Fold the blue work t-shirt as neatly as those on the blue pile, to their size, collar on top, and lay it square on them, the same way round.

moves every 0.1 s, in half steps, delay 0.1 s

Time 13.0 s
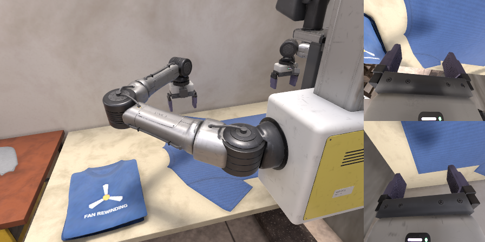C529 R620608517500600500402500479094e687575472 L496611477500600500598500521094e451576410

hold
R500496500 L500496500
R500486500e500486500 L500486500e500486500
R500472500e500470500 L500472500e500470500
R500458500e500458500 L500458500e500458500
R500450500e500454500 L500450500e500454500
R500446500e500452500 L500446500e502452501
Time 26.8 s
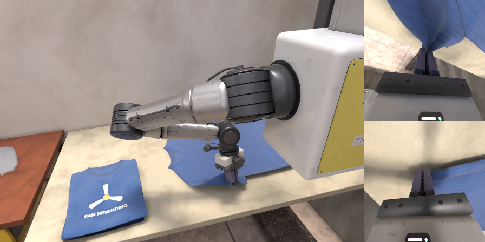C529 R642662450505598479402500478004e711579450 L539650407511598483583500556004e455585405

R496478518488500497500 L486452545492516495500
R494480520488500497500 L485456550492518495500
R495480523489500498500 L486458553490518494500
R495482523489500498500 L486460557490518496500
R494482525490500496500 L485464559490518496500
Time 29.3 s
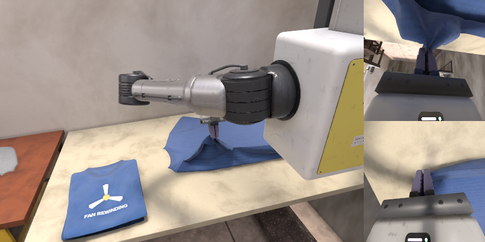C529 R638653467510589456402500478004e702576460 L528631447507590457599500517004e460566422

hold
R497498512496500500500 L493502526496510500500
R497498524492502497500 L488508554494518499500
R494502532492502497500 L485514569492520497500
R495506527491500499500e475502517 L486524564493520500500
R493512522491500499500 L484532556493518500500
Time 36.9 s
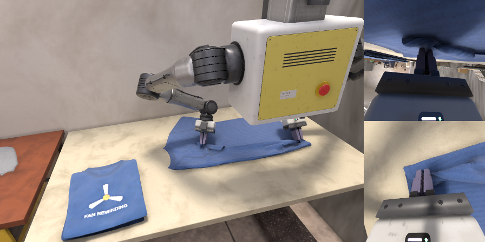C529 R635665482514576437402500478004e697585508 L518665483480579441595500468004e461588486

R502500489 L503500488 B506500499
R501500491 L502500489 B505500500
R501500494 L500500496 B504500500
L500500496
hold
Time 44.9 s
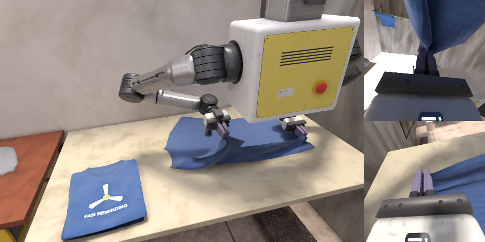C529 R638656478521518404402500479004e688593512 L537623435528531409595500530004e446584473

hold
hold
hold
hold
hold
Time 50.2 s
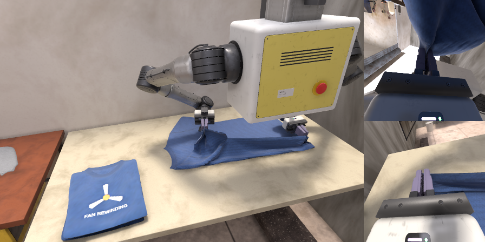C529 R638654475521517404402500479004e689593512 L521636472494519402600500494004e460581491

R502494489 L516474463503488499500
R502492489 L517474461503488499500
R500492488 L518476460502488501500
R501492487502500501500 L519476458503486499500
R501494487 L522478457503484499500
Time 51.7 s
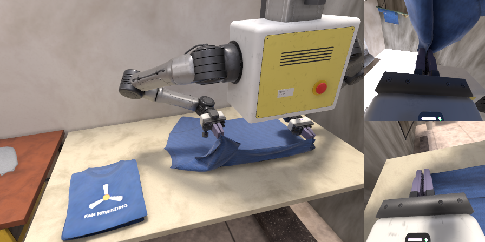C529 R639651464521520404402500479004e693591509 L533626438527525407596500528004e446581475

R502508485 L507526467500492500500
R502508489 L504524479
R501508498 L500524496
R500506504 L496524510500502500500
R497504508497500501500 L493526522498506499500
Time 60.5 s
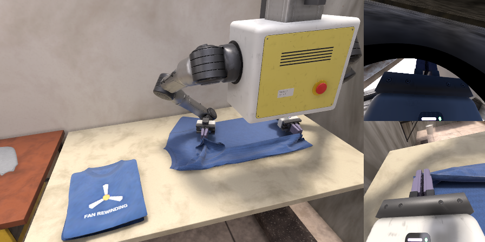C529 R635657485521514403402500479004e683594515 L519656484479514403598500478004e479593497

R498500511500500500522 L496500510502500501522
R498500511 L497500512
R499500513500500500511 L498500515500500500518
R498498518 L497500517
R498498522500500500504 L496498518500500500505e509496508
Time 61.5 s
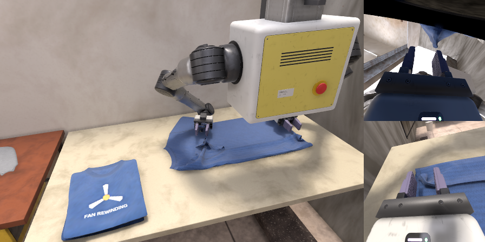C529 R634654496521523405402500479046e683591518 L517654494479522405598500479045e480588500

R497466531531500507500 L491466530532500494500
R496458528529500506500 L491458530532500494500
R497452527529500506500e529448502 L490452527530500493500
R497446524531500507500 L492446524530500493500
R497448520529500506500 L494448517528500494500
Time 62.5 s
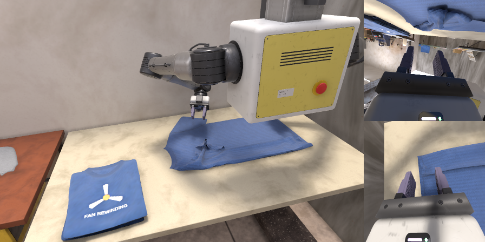C529 R633639504518556419402499478046e693575517 L514638503482556419598500478045e466569500

L497502486504496500500
L492508471510492499496
L487512457514490500500
L486514447517488499492
L487516442519486500500
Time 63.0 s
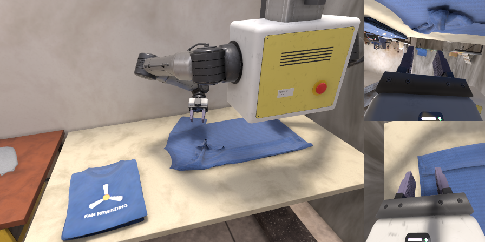C529 R633639504518556419402499478046e693575517 L512640495487564424599502485038e458568494

L486518439523484500497
L485522437526482500500e445492444
L486524435526480500496e447494441
L487526438526480500500e451500439
L488528440526480500500e455504436
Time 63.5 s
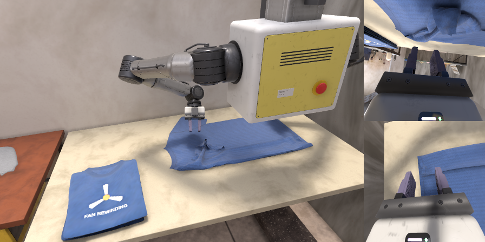C529 R633639504518556419402499478046e693575517 L508646479498579439600503502031e445567479

L489528446524482499500
L492526453523484500500
L494524461522484499500
L495522466519486500500
L496520472516488501500
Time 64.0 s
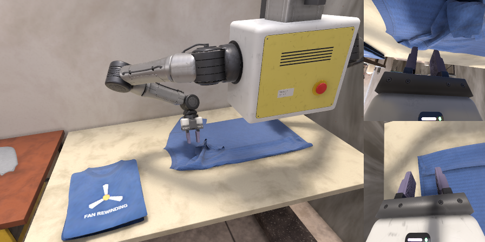C529 R633639505518556419402499478046e693575517 L506652468506589456599501516031e438569467

L498516480512492500500e486516463
L499508490507496500500e490510475
L498502496503498499500
hold
hold
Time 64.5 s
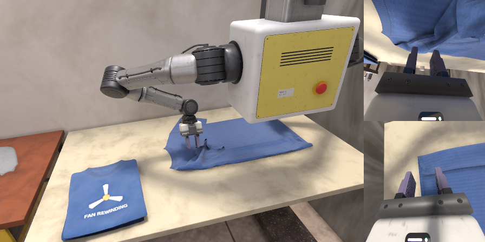C529 R633639504518556419402499478046e693575517 L506655464508592463598500521031e434571460

L500504496502500501496
L499508490506500501490
L497514486511500502500
L494518482514500504482e494516472
L494520482517500503500
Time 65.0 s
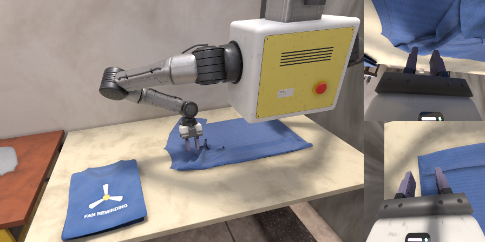C529 R633639504518556419402499478046e693575517 L505657462507594468598500521025e434572458

L496524481518500504486
L494528482520500506500
L495530485521500504495e498526466
L497530489521500504500
L496528491520500506500
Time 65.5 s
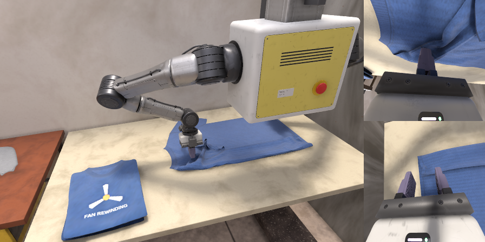C529 R633639504518556419402499478046e693575517 L504665457503599486598500521000e433579448

L499526494518500504500
L498524499517500503500
L498518499512500503500
L500512500508500503500
hold
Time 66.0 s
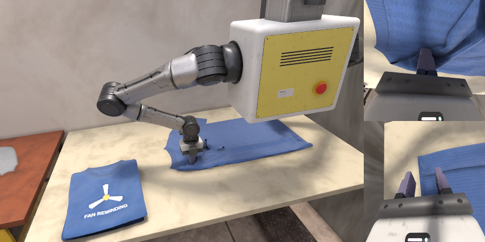C529 R633639504518556419402499478046e693575517 L504670457500600499598500521000e433583446

hold
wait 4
L497502498
L490502496
L487502494
L485500493
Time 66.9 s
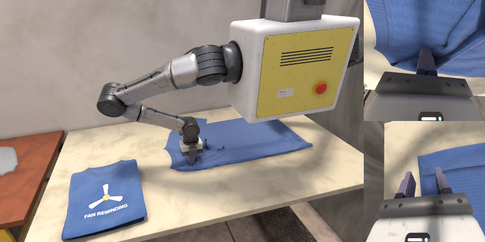C529 R633639505518556419402499478046e693575517 L503670457500600500598500521000e433583445

L484500492
L481500493
L479500492e491490469
L479500492e492492464
L482502491501500498500
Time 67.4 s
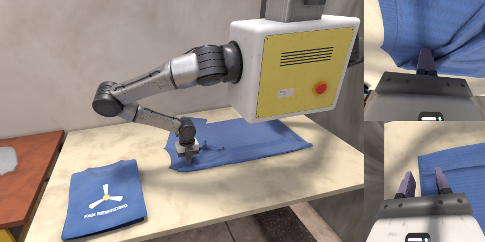C529 R633639505518556419402499478046e693575517 L498670455500600500598500521000e431580437

L484502492
L487500494
L489500495
hold
hold
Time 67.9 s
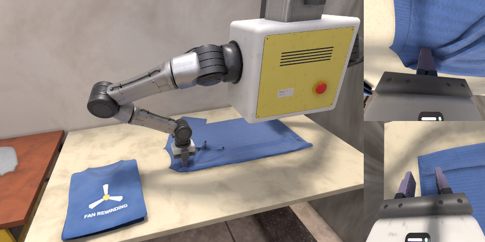C529 R633639504518556419402499478046e693575517 L494671453501600500598499521000e430578434

hold
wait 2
L496500495
L491500492501500503500
L487500487
L487498490499500502510
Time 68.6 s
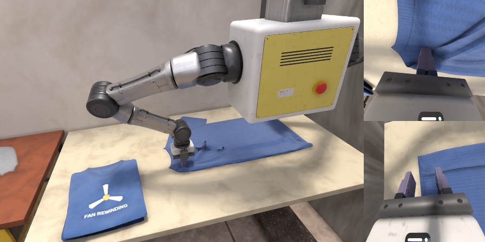C529 R633639504518556419402499478046e693575517 L493671452500600500598500521000e429577432

L493488493498502499507
L500478500498504499512
L505472503497504501500
L512470507496504500516
L519470514496506500500
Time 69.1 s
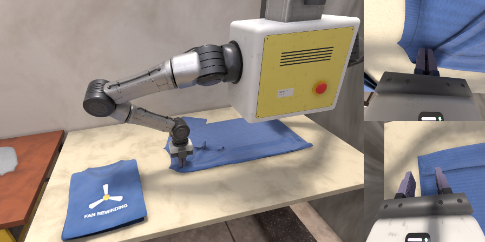C529 R633639504518556419402499478046e693575517 L493666451499600498598501519011e428574431

L526470519496508500514
L536472525496508500500
L542474531496508500511e512514560
L550478536494508499500e519520575
L554482541494508499508e525524581
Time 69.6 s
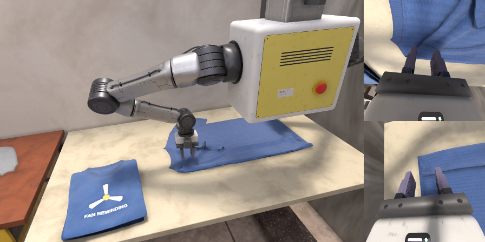C529 R633639504518556419402499478046e693575517 L501659457500600495599501512040e431577443

L557488540494508499500e531526583
L557492540496508500500
L554494541496508500500
R500500500 L551498539496506500500
L545502533496506500500
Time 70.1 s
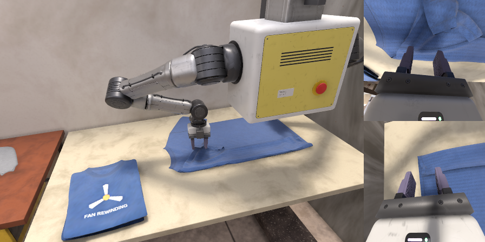C529 R633639504518556419402499478046e693575517 L516656468500599490600501505046e440584463

L541504528496506500500
L533504523496506500500
L526504519
L515502510
hold
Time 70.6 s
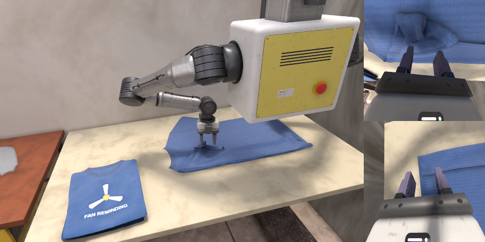C529 R633639505518556419402499478046e693575517 L524657474499599486600501501046e447587472

L500500500
hold
L498502499
L497510489503498499500
L497518479506496499496
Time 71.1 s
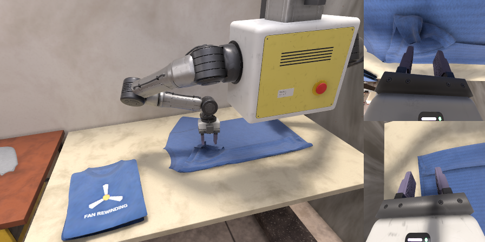C529 R633639505518556419402499478046e693575517 L525658473500599487600500502046e447588471

L496526472508494498500e495516478
L495530474510492499495
L494530480511492502500
L496528488511492502500
L498526496509494501500
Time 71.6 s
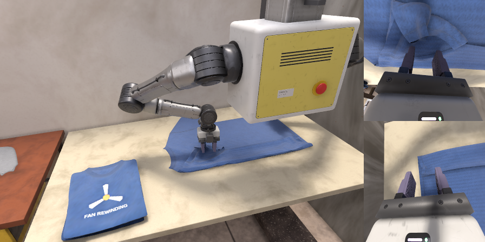C529 R633639504518556419402499478046e693575517 L524664468500600495600500507041e446592466

L498524499507496500500
L497518501
L497512501504498500500
L499506506
L497504512
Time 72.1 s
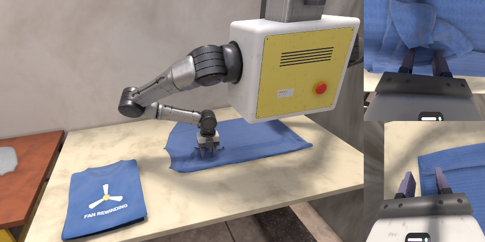C529 R633639504518556419402499478046e693575517 L523669468500600500599500510041e446595463

L496502518
L496500521
L496500521
L496500521500500500503
L496500521e501488513
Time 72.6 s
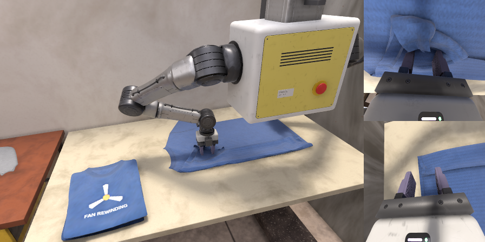C529 R633639504518556419402499478046e693575517 L522669473500600500599500510041e446594465

L495500523500500500505
L496500526
L496500526
L496500528
L496500528500500500506
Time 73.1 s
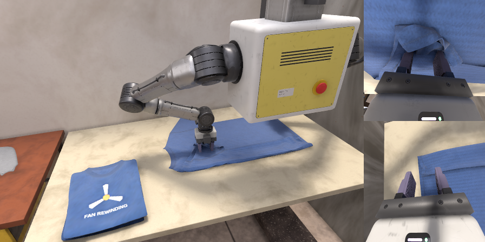C529 R633639504518556419402499478046e693575518 L521669479500600500599500510046e446591468

L495500530
L495502530500500500504
L498500529
L498500529500500500504
L497500531
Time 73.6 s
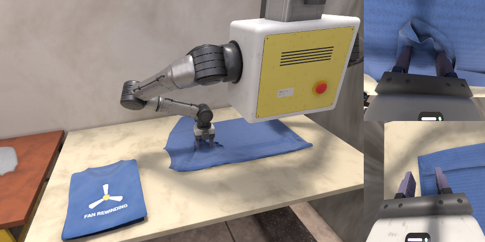C529 R633639504518556419402499478046e693575517 L520669486500600500599500510060e447590470

L497500531e506490518
L498500529
L498500529500500500504
L496500528
L497500527
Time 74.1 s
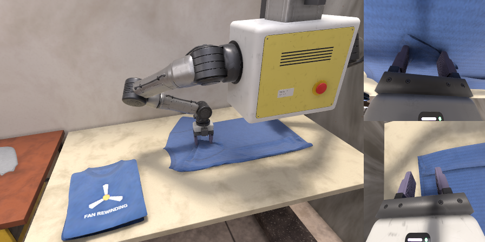C529 R633639504518556419402499478046e693575517 L519669495500600500599500510064e449588474

L497500524
L497500524500500500503
L497500524
L498500522
L499500521
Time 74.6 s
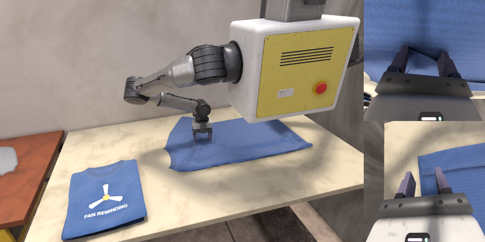C529 R633639504518556419402499478046e693575517 L519670500500600500599500511067e450587476

L497500520
L497494517496500500500
L496488514489502498495
L498480515483502497500
L498474515479504499490e506474525
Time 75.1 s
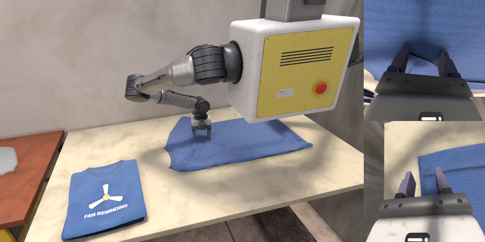C529 R633639504518556419402499478046e693575517 L518667505501600493600499510067e451585478

L497466517477506500500
L496458518475508499484
L496450518473508497500
L497448517473508497494
L499448516477508500500
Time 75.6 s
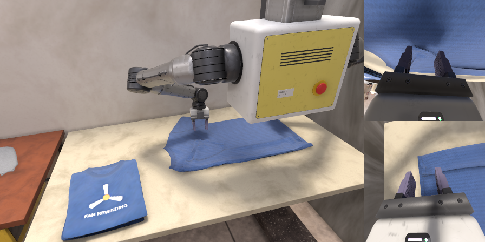C529 R633639504518556419402499478046e693575517 L517657509501596473600500504047e452579484

L500456512481506500500
L500474507488504500500
L499492502
hold
hold
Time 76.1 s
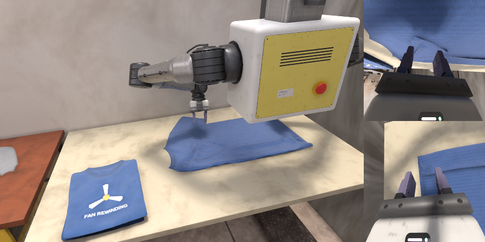C529 R633639504518556419402499478046e693575517 L517650512501593462600499500046e454576487

R499500509507492500500 L497500505502500501500
R500502519512482500500 L495500511503502502500
R498502522514474504500 L495500516506502501500
R500502523513472506500 L495502516506502501500
R500502523515472507500 L495502516506502499500
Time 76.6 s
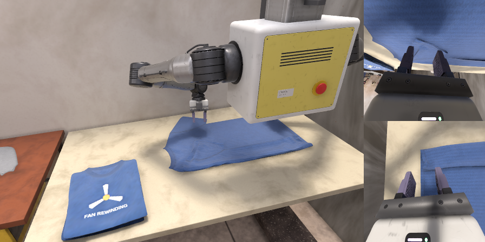C529 R633639509529563428407500463046e690574520 L516650514499594465600501499046e454575488

R500504523515472507500 L496502518506504499500
R499504525515472507500 L494500520506504499500
R499504525515472507500 L494500520506504501500e503490507
R496502526514470508500 L494500520506504501500
R496502526513470510500 L494500520507504500500
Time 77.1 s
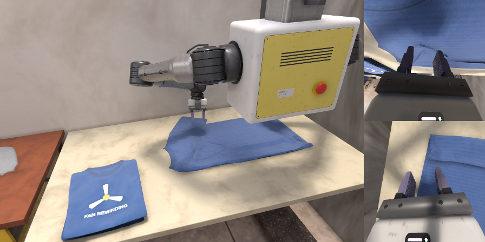C529 R633640515540574446419500441046e687573523 L515650519498595470600501495046e455574489

R497504527511470512500 L492500521507504500500
R497504527511468512500 L491500522507504500497
R497504527511468512500 L493502522507504500497
R495504527511468512500 L494502525507504500500
R495504527510468514500e497488505 L494502525507504500500
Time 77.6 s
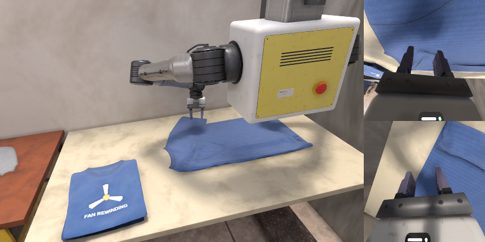C529 R632641522544583466439500421046e686571524 L513651525497597476600501492046e455573489

R495504527509466513500 L492500524508506498500
R496504528508466514500 L492500524508506498500
R495504527508466514500 L491502525507504500500
R495502527506464513500 L493502526507504500500
R495504527506464513500 L494502525508506498500
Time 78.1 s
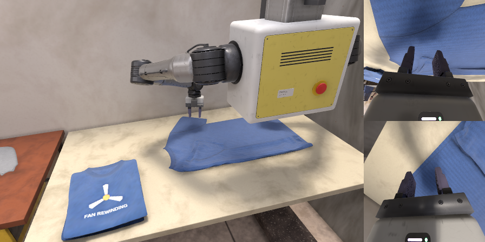C529 R631642529541590486467500406046e686569525 L511651531497598483599500488043e456573490

R493504526503464514500 L492500524508506498500
R494504525501464513500 L492502524507504500500
R496504526501464513500 L493502526507504500500
R496504526501464513497 L493502526508506498497
R494504525500464512497 L492502524508506498500
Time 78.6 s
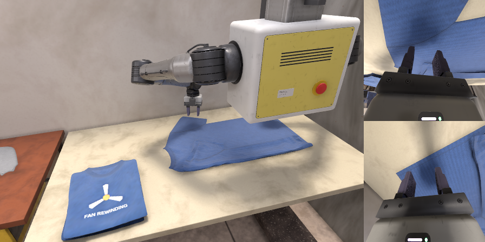C529 R629643536533594500499500400046e688568523 L509651538498599490598500483043e456573490

R491504525500464512500e506488499 L492502521508504498500e501494503
R492504524498464511497 L493502522508504498500
R494504525499464509500 L492500524508504498500
R495506523497464508500 L493502522507506500500
R495506523496464510500 L494504520507504500500
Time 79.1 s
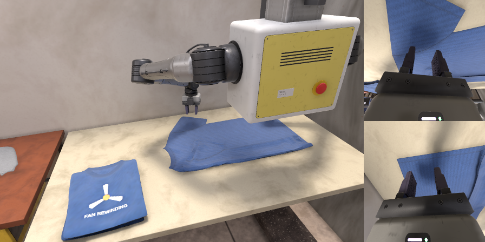C529 R627644542523597507531500405043e689566523 L507652544499600497598500479040e456573491

R495506523496464510500 L494504520508504498500
R493506522497464508500 L493504522508504498500
R492508521496464507500 L492504521507506500500
R492510521496464507500 L494504520507504500497
R496510521496464507500 L496504518507504497500
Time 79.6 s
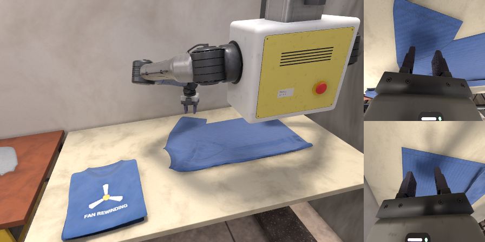C529 R626646548513599510560500420043e690565523 L506653549500600504597501475040e457574491

R496510518496464507500 L494506517507504497500
R496510518494466506500e494492506 L492506516506504499500
R496510518495466504500 L494506517506504499500
R494510520495466504500 L497504517507504497500
R497512517495466504500 L495506516507504497500
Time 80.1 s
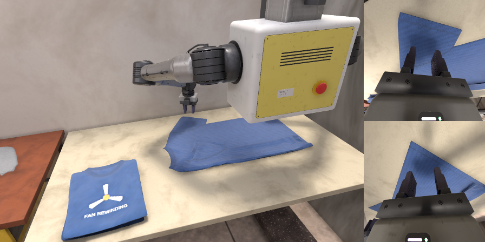C529 R625649553506600508582500443043e689564524 L505654554503600509596500471037e457575491

R497514517493466503500 L493506515506502499500
R497514517494468501500 L496506514506502499500
R497512517496468502500 L498504515506504499500
R496512514496468502500 L494504513506504499500
R496512514496470502500 L495506511506502499500
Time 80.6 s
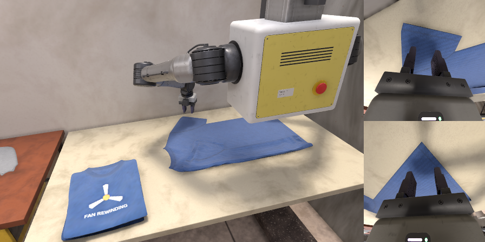C529 R624652557502600505594500466043e687565525 L503656557504599513595500468037e458576491

R496512514497470501500 L496506510506502499500
R499512513496470500500 L498506511
R499512513496470500500 L496506510503502499497
R498512515497472501500 L496504510504502498497
R498514515499472502500 L497504508504502498500
